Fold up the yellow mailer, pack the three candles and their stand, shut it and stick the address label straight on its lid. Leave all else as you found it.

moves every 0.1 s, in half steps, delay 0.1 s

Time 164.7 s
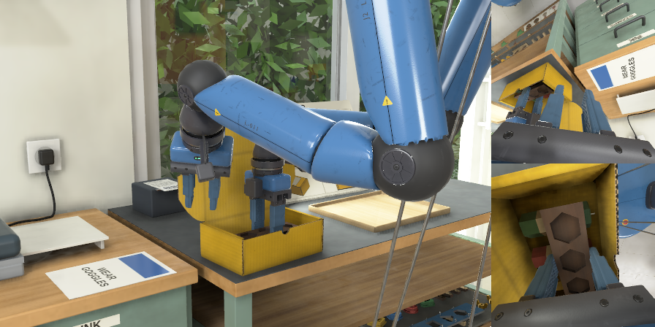C511 R510595536500600499563500422049e585529510 L481564488493588547401490503030e550532418

hold
R500498500500498500515
R502500500500498500511
hold
hold
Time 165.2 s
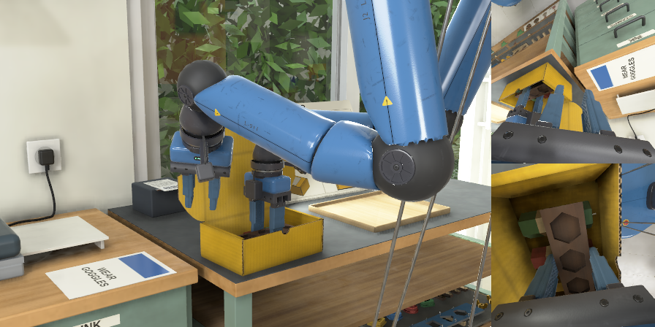C511 R510595536499600499564500423049e585529510 L481564488493588547401490503030e550532418

R500498500
hold
R500492500
R500450500
R504410502500504500500
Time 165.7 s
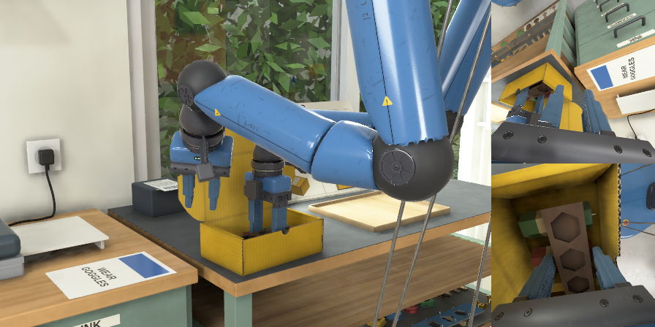C511 R510593536500600499564500423060e586530510 L481564488493588547400491503030e550532418

R526404513501514506500
R551420524500524514500
R576446536498536522500
R592468546497544527500
R596478550497546527500
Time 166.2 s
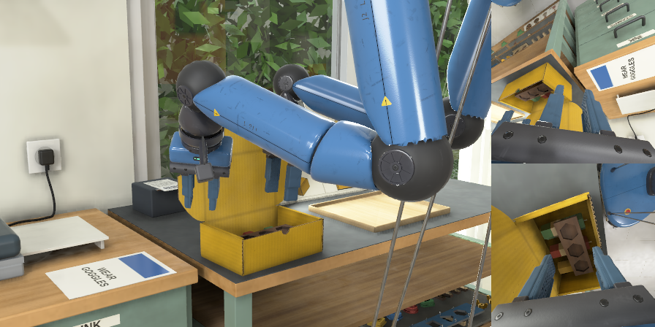C511 R522573543486599501545507411060e603534506 L481564488493588547400491503030e550532418

R596478550497546527500
R594478548499546528500
R594478548499546528500
R596478550499548526500
R590478548499544524500
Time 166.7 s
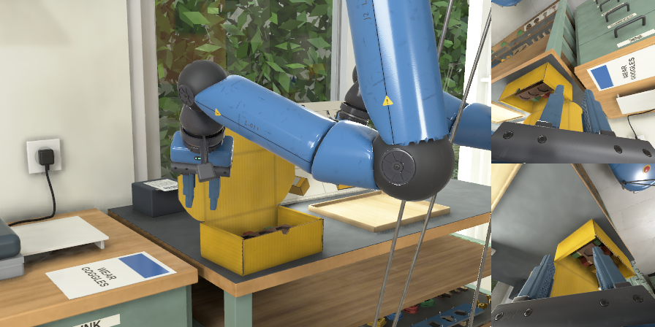C511 R549566556462592510500510401060e621533489 L481564488493588547400491503030e550532418

R556486530500528516500
hold
hold
hold
hold
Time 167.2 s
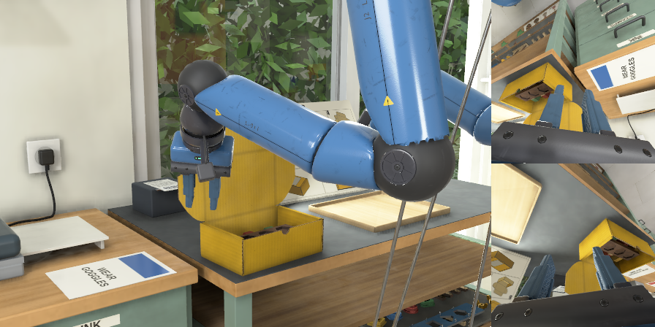C511 R559564562455588516482509402060e622533484 L481564488493588547401490503030e550532418

hold
R472494515496476500476 L486492538500524498506
R441488533494452501500 L470486576499548494500
R428486542494444501500 L460486591499554492500
R426488543492444501500 L458488591499556492500
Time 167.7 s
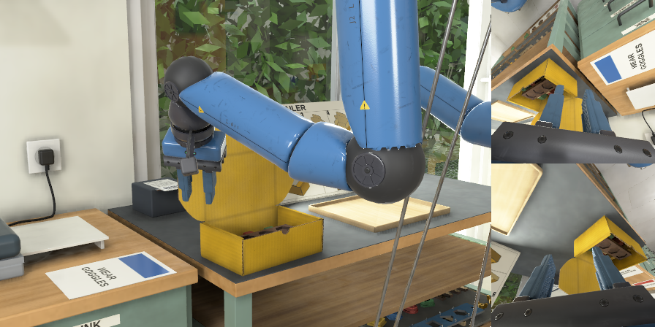C511 R551562566453588504505507400045e613534500 L477562498506588547404493526030e532534430

R430486540492444501500 L459486587499556494500
R436482537494444501500 L465482582501554494500
R440482535494444503500 L469482578501554494500
R443482533494448503500 L468482572499552494500
R466488520498468500500 L479488545500530496500
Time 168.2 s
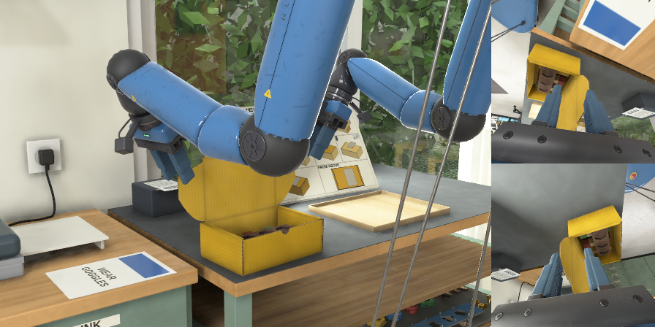C511 R532558577458587473556501417036e595527530 L467558522535587535430499572036e503526454

R489496507500490500500 L494498515
L502500498
R504496496 L504496496502500502500
hold
hold
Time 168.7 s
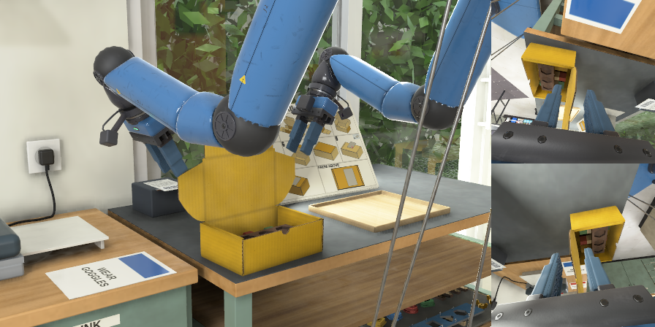C511 R529557578461586468564500423036e593526532 L465557526538587532437499578036e501525456

hold
hold
R498502502 L498502502
R500502502 L498502502
hold
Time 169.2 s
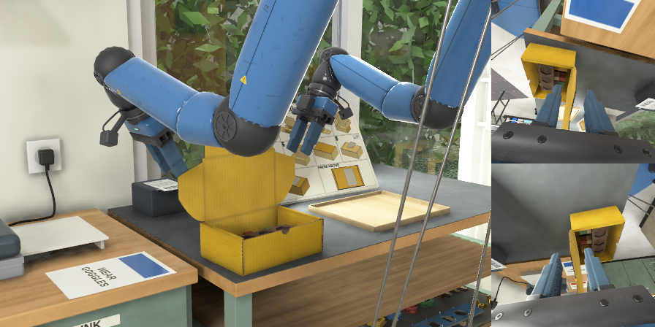C511 R529558579461587468564500423036e593526532 L465558526538587532437499577036e501525456

hold
hold
hold
R495512494502498502500 L499506512500524500500
R492526487 L499514524500546502500
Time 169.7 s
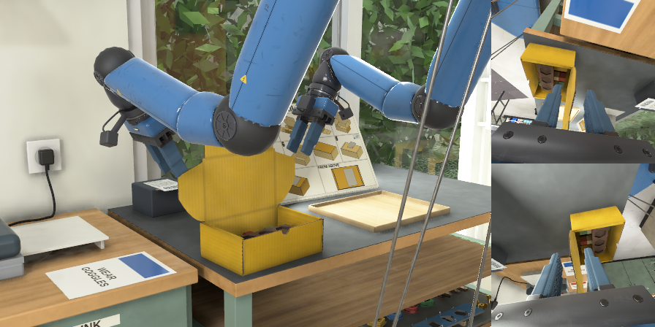C511 R529558579461587469564501423036e593527531 L465558527539587531439499579036e499524458

R488530487502498502500 L501522530502550504500
R489530489502498502500 L507526527502542502500
R489528489 L512532519500526502500
R489526489 L517534510
R493516491 L514522502
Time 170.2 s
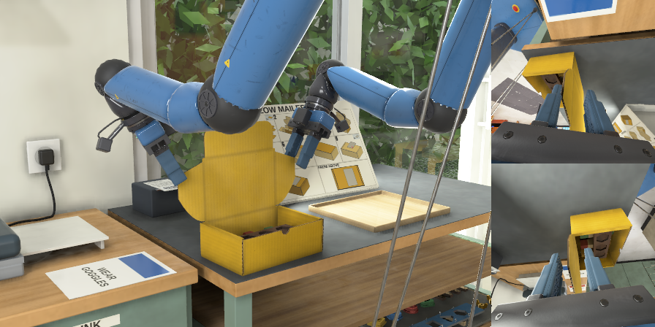C511 R525566576460586469565503424036e594528528 L466566533546587516471498596036e496519467

hold
hold
hold
hold
hold
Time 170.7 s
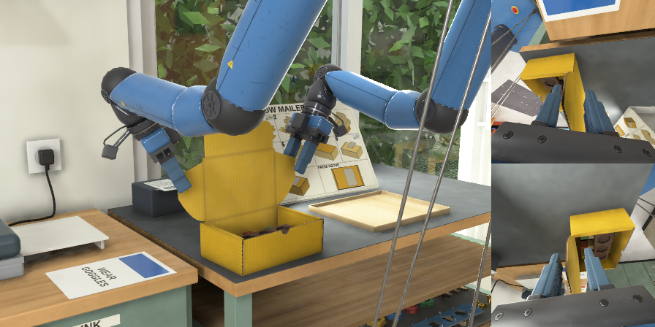C511 R525568575460587469565503424036e594528528 L468567533546587517470497596036e496519466

R502498500
R504496498 L502496498
hold
hold
hold
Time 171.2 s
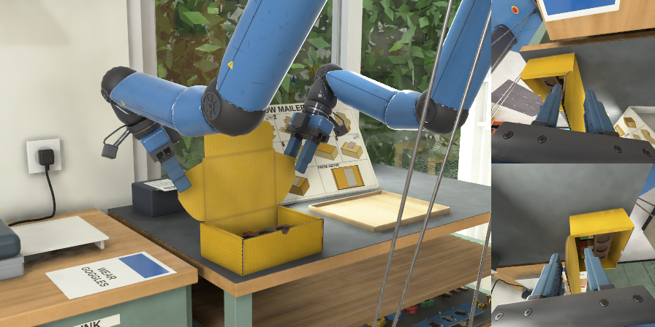C511 R525567575460587469565503424036e594528528 L468567533546587517470497595036e496519466

R500500500500500500464 L505500489500474500464
R500500500500502500500 L510500481502448498500
R502498498500504500500 L512500479502450498500
R503496494500506500500 L510500483502458500500
R505498491500520502500 L511500489502460500500
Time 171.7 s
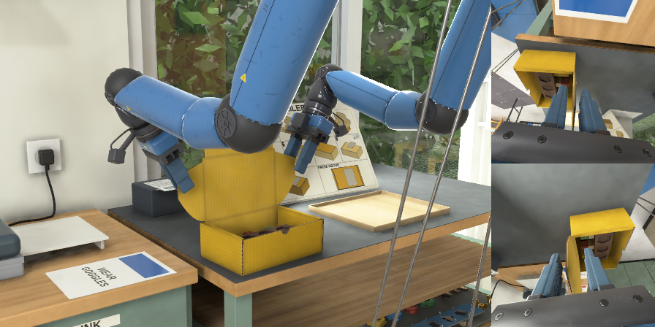C511 R525567574460586470563503423036e595528527 L469567530539587531442497581008e505527455

R507500489500536502500 L513502488500460498500
R510502483498550500500 L519504488500452498500
R510502479498558502500 L523506487502442498500
R507502473498566502500 L527506489502434498500
R503502470498570502500 L529506491500428498500
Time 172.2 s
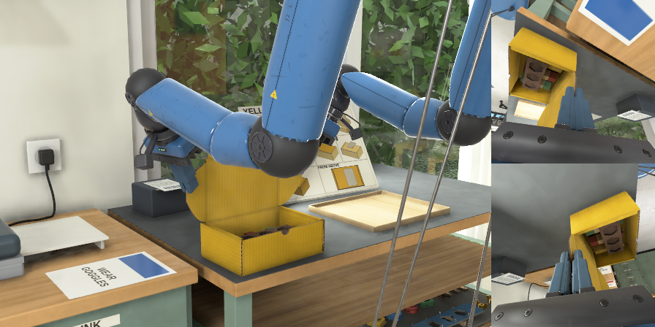C511 R528567570450586490525503403006e605533511 L473567526520586547411496545002e519533442

R499502470498572502500 L530506495500428496500
R493502471498572502500 L530506499500430496500
R489502471498572502500 L529506505500430496500
R485500474498570502500 L529506507500430496500
R481502478498566502500 L527506511500434498500
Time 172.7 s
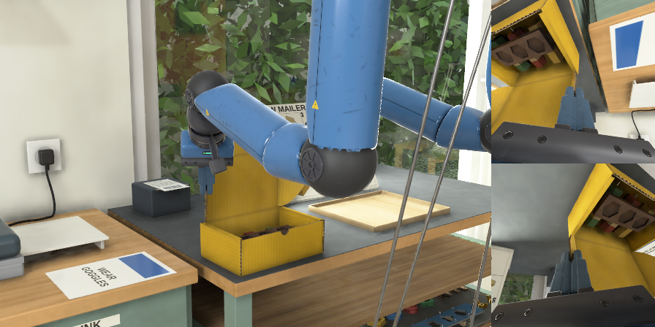C511 R527567562453585524457501410005e615534498 L481567525486585551403498476002e532534429

R482504480498564502500 L523506511502440498500
R484506484500556504500 L519508512504448500500
R488508485503544508500 L517510508508456503500
R498516482514530517500 L518518498519468510500
R508524479525518523500 L519524488528482519500
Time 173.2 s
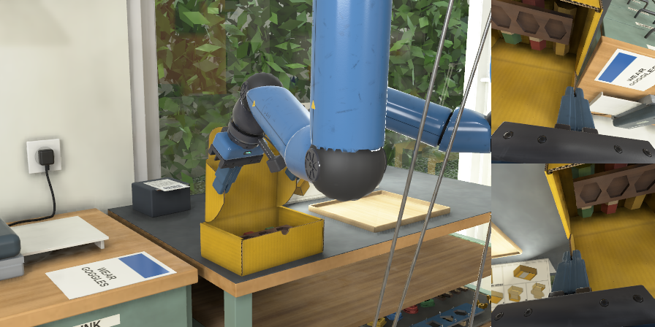C511 R524568557466581548417499444002e618534498 L487568528460581543428501431002e533534425

R516528478529508527500 L520530480531492525500
R518530480531502527500 L518530478531498527500
R516532484533502526500 L512532481531500527500
R515534486533502526500 L510534485533500528500
R511534491531500527500 L509534487531498527500
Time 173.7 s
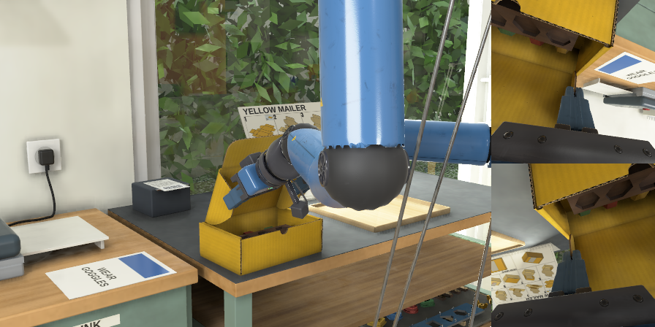C511 R527575551452551571415493447002e634532497 L492575523441551562431507428002e533532407

R509532491527500523500 L507532489527498523500
R507520493516500514500 L505520493518500514500
L504508498
hold
R502502500498500500500
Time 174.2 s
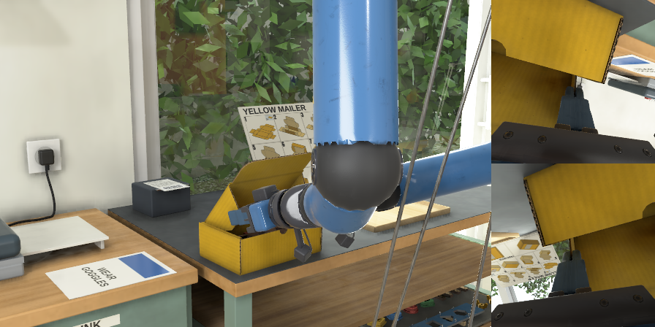C511 R528580550445530578417491445002e635532498 L493580521435530570429510430002e531531406

hold
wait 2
R500502500498500500540
R500502500498500500540
R500502500498500500540
R500502500498500500540
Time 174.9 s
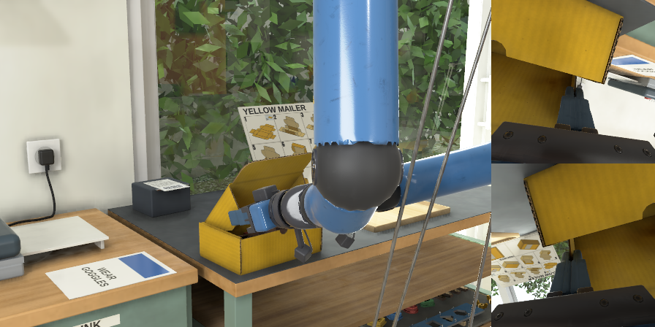C511 R529580550445530578417491446019e635532498 L493580521435530570429509430002e531531406

R500500500500500500540
R500498500500500500527
hold
hold
R513494492498498496500
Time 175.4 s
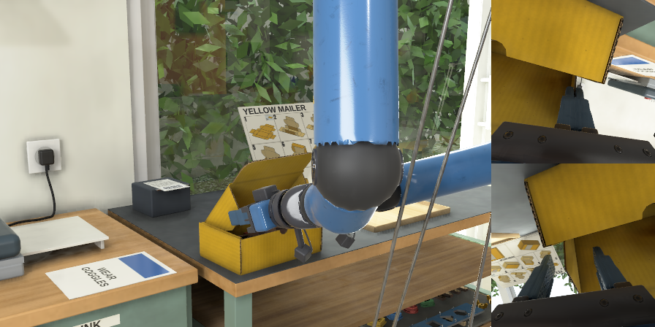C511 R529580550445531578417490446061e635532498 L493580521435530570429509430002e531531406

R543478473495494489500
R568470474490490481500
R571476506481494478500
R565480537475498477500
R546478537475494477500
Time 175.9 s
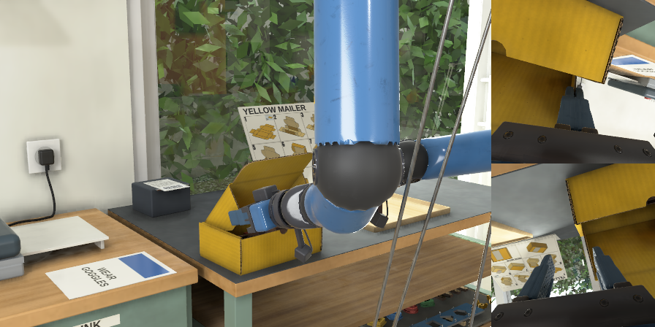C511 R545574549449551569418496442061e651526492 L493580521435530569430509430002e532531406

R529472525482484480500
R518468520486478483500
R516468520488478483500
R508462513492470485500
R492456501497458488500
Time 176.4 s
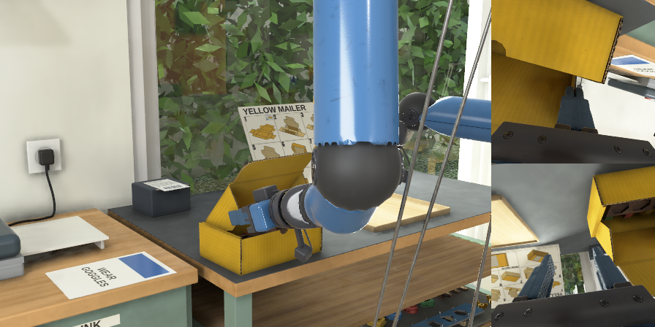C511 R551565555446568551431500427061e644525475 L493580521435530570429509430002e531531406

R483450496499450490500
R479440494499440488500
R477430491500432486500
R464436482502428484500
R447448476506428481500
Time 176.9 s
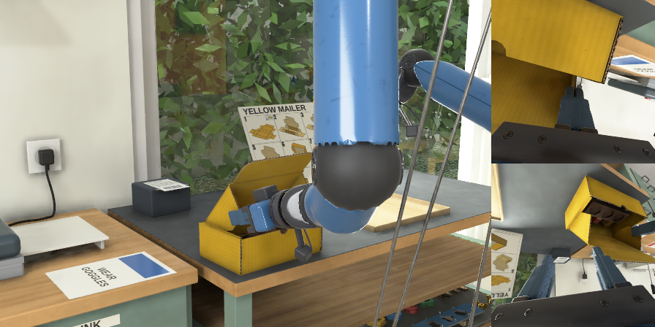C511 R544548552436575516483506402061e626532482 L493580521435530570429509430002e531531406

R426462466510434479500
R411476458514438480500
R404484454516440480500
R404486454516442480500
R413502459514450482500
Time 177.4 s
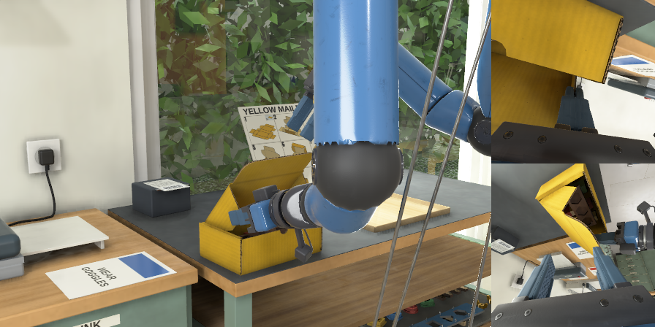C511 R521541542450586491543516411061e604534507 L493580521435530569429509430002e531531406

R428524466511458487500
R455524479507472491500
hold
hold
hold
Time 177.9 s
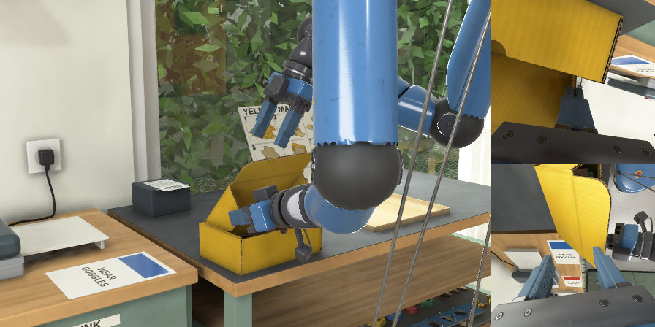C511 R511545537459590487562517424061e595532511 L493580521435530570429509430002e531531406

R500522498
R501542494500502502500
R507534489507502505500
R511520487515500506500
R512518485519502508500
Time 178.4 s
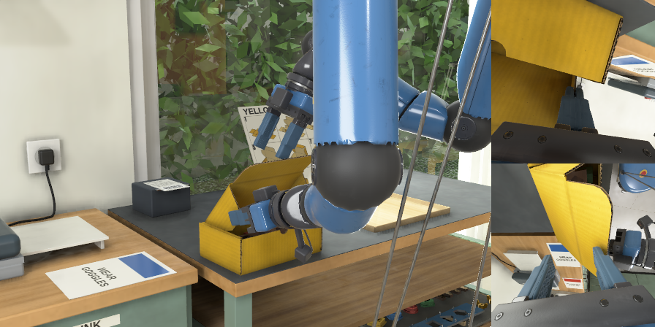C511 R512551535456589492561523424060e602533506 L493580521435530570429509430002e531531406

R512520485521502510500
R513522487523502511500
R511526489523502511500
R507528491523502511500
R505528493521504512500
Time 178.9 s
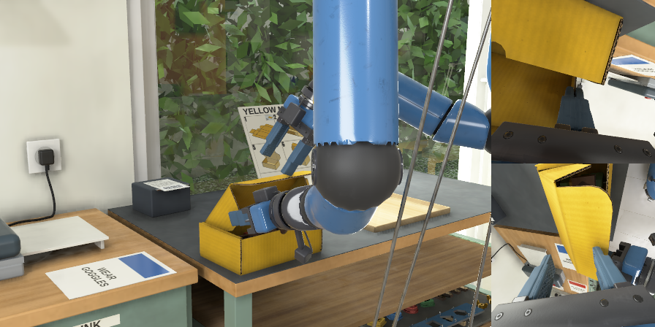C511 R514557532446583512556546431060e617534499 L493580521435529570429509430002e531531406

R504526498519504510500
R502522500517502508500
R502506500502500500500
R502492498489498493500
R500492500489498493500
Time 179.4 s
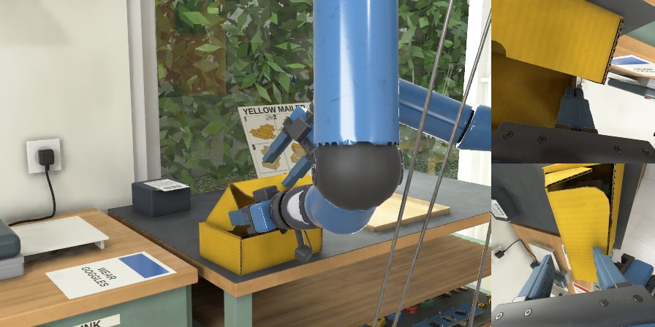C511 R515559531443580519553553434060e622534497 L493580521435530569430509430002e531531406

hold
hold
hold
L500502500498500500538
hold
hold
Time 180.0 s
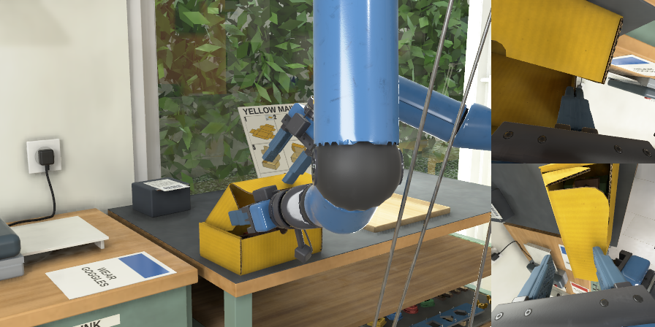C511 R515559531444581517554551433061e620534498 L493580521435530570429509430008e531531406

hold
hold
hold
L501496494498500498500
L508480461487506495500
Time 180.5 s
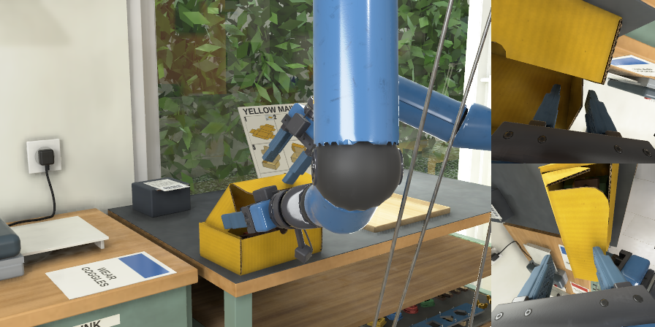C511 R515559531444581517554551433061e620534498 L494580520435532569429509430040e531531406

L512466430475512491500
L497470440471512489500
L478480466473510489500
L468486481475510489500
L464488484473510489500
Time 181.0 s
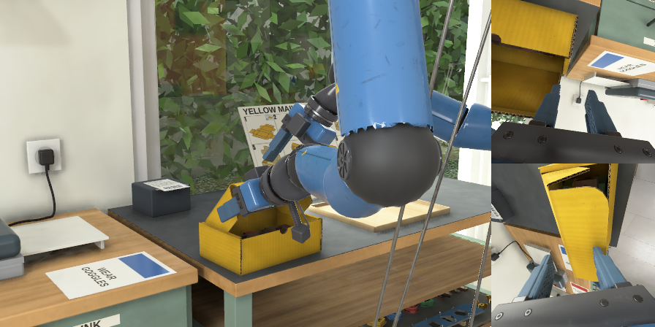C511 R515559531444581517554551433061e620534498 L491573507446554565423500436040e540526393

L466490488473516491500
L472494499474528499500
L475498509475538509500
L475500513475542511500
L474502517472550515500
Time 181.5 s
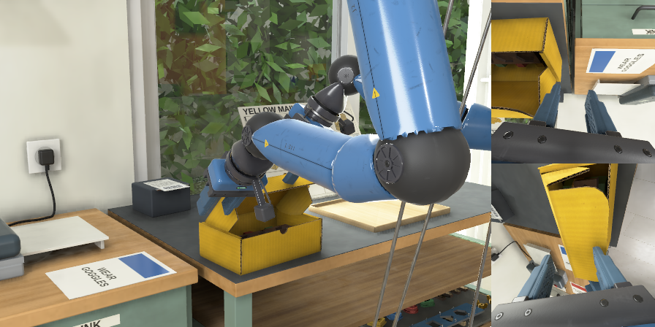C511 R515559531444581517554551433061e620534498 L483572507462569561409485461040e548529404

L470506523470560519500
L469508528468566520500
L465510530464572520500
L463514542464574516500
L458520559463570508500
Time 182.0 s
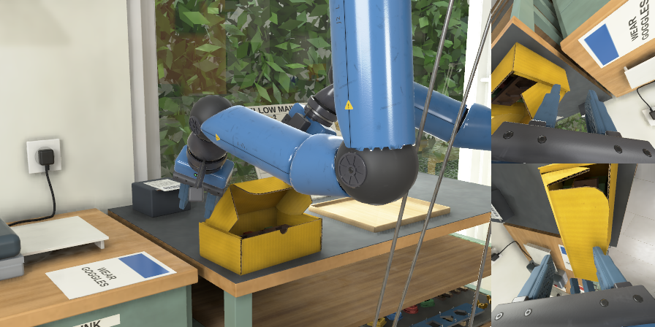C511 R515559531444581517554551433061e620534498 L474574516487583554411467530040e535534426

L460524571462560498500
L463526581464546488500
L469524582468534483500
L487524578472528485500
L500524572476524487500
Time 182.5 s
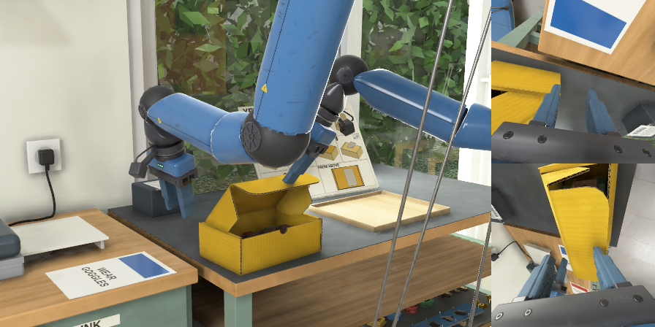C511 R515559531444581517554551433061e620534498 L465581537514596525432491572040e507526460

L526526568483516490500
L563528563492508497500
L591532560498502500500
L599532561
L576524546
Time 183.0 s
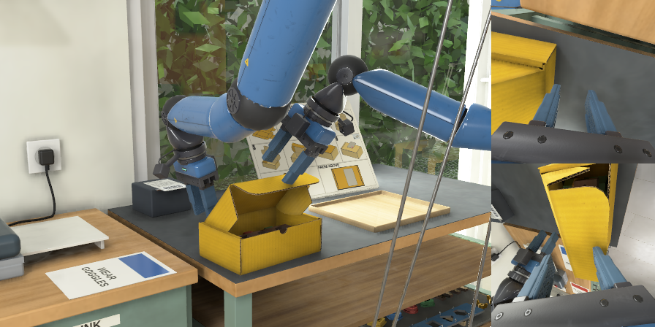C511 R515559531444581517554551433060e620534498 L483589556520597515438500578040e507518477

L534512520
hold
hold
hold
hold
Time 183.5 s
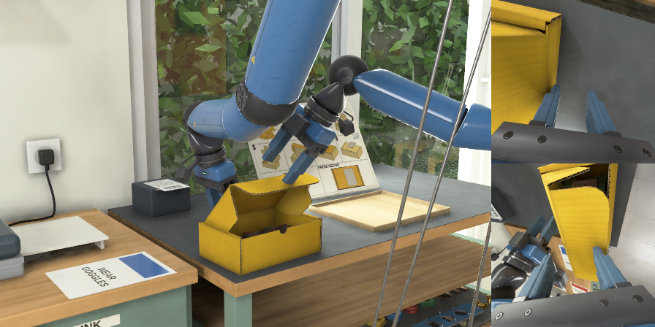C511 R515559531444581517554551433061e620534498 L488591558520597516437500578040e509517478

R498502500496500498500 L504506498
R498504502494500497500 L506510495
R496508502500502500500 L504508496500502500500
R498514500509502505500
R498516500513502509500
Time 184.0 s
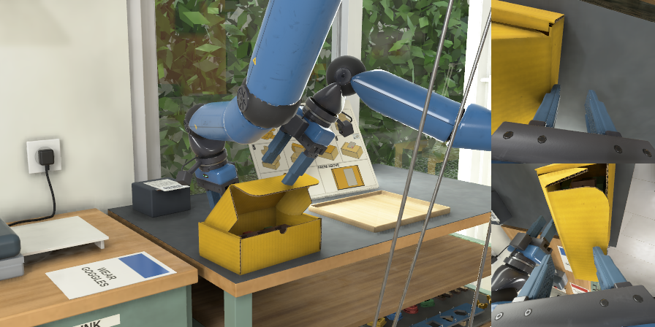C511 R514561531444581517553551433061e621534498 L488592558520597516438500578040e509518478

R496516502517504510500
R496516504528506513500
R494516505536506518500 L500500500
R494520505534506516500
R494526503523506509500
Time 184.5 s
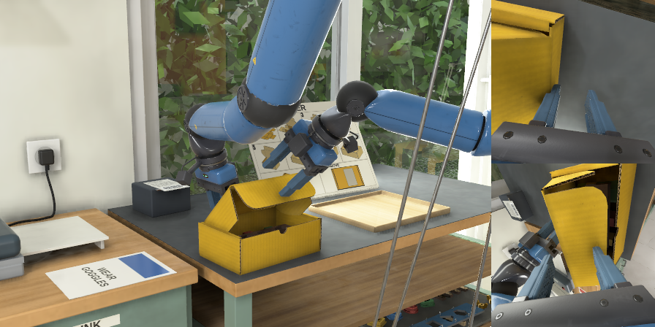C511 R514565532437567539543572446061e629533498 L488592557520597516438500578040e509518478

R494530505510506501500
R494534505499506494500
R494534505497504490500
R494530505497504492500
R496528502498502496500
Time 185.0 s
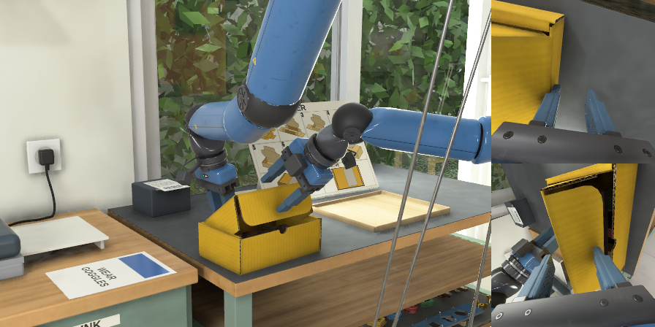C511 R513573533442569544543571445061e626534498 L488592557520597516438500578040e509518478

R498526500
R500524498
R502520498
R500512498
hold
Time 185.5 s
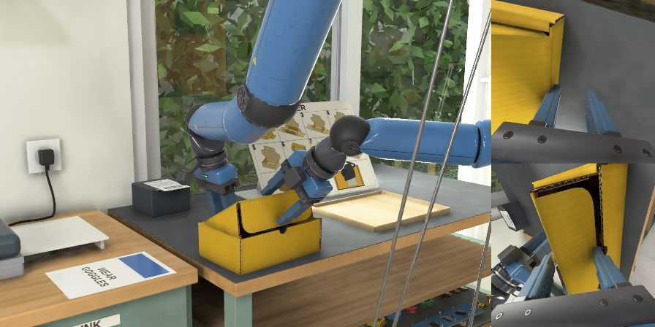C511 R513579533443569544544571445061e626534499 L488592557520597516438500578040e509518478

hold
hold
L492462499500500500460
L483422496
L485410488502498500500
R500500500 L493418475502498502500
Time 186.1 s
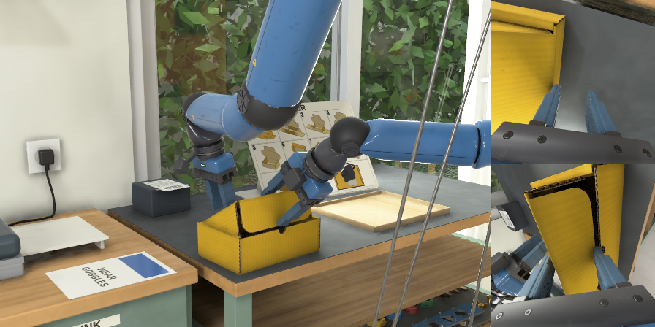C511 R513579533443569544544571445061e626534499 L486581557520597516438499578040e510520475

L515438454505498506500
L535462436507496507500
L544474427507496507500
L544480425507498507500
L545500431507498507500
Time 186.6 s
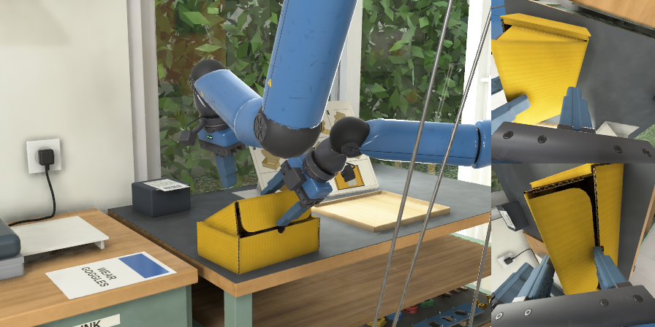C511 R513579533443569544544571445061e626534499 L493568541513596523436491576000e520530455

L540520441505498506500
L526526461
L512520483
L505516493
L504516496
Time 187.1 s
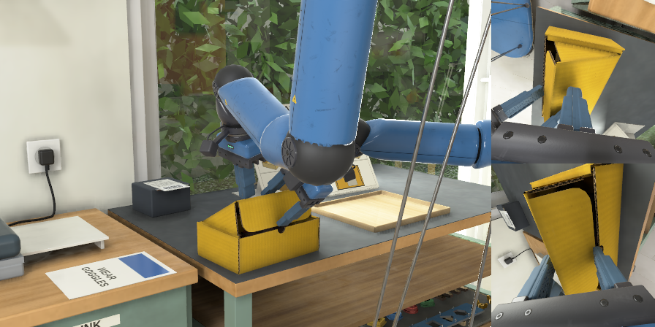C511 R513579532443569544544571445061e626534499 L500572530510596526435486575000e526533443

L505520493
R500496500 L505522493
R508482495 L507524491
R513468490 L507526491
R517462488 L507530491
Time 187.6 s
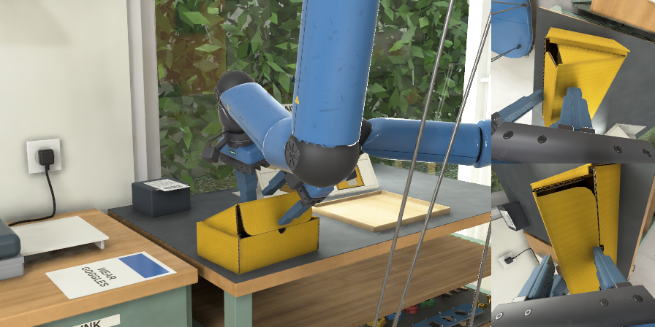C511 R515576532443569544544571445061e628533499 L501574529509596527436485575000e526533442

R523464493502502502500 L509538489
R545476527511508509500 L509546489
R568486565522514516500 L511554487
R577490576526516517500 L512564485
R573490576524514517500 L514572482
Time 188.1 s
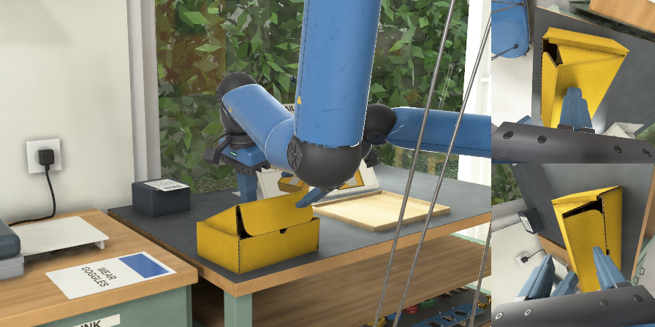C511 R528569538441559555534580451061e643529496 L501574530507595529436482575000e527533441

R472502483491496495500 L496502504500500498514
L496502504498500498505
R468500481 L493508509
hold
hold
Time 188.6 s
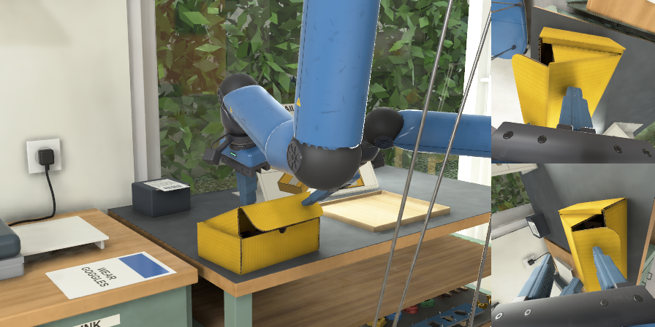C511 R526569539441560554535579450061e641530497 L500575531507595529436482575000e527534441

hold
hold
hold
hold
hold
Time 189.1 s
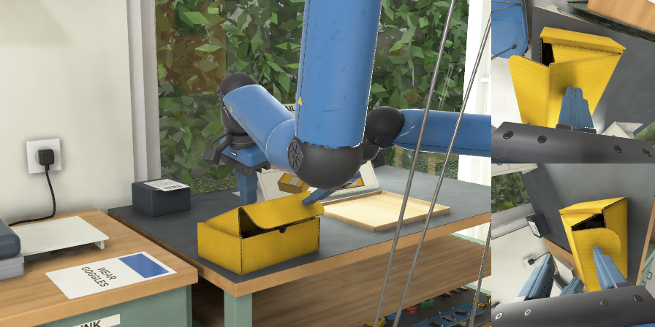C511 R527569538441560554534579450061e641530497 L501574530507595529436482575000e527534441

hold
hold
hold
hold
hold
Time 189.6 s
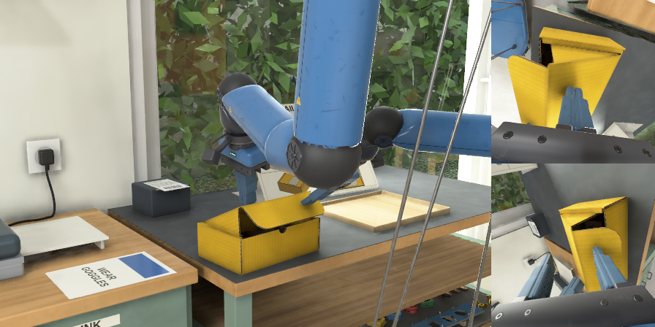C511 R527569538441560554535579450061e640530497 L500575530507595529436482575000e527534441

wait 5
R500484498 L486472516498500498540
R502470496498498498500 L472450533498500496500
R495472492491496495500 L457468551495500494500
R487480489483492494500 L451498562491500491500
R481488488479490492500 L447512566491500489500
